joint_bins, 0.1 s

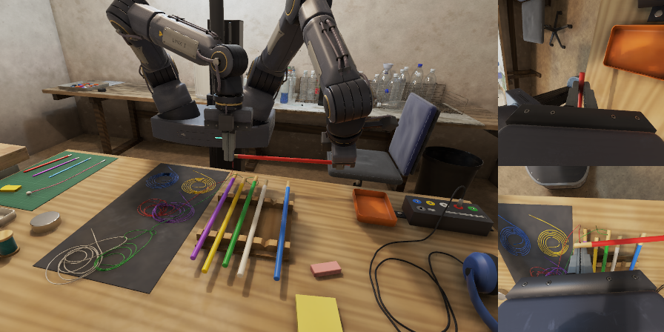R joints -26 68 34 69 -50 72 -113, 455 166 90, 4 0 -100, -7 100 0, 1. L joints 11 47 -18 70 -25 89 77, 421 443 83, -58 14 -80, 81 5 -58, 9. Torso joints 537. Camera 1067 322 368, -89 -15 -44, -18 98 2

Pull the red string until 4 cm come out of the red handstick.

128 130 128 123 128 130 125 10 128 128 128 128 128 128 128 14 128
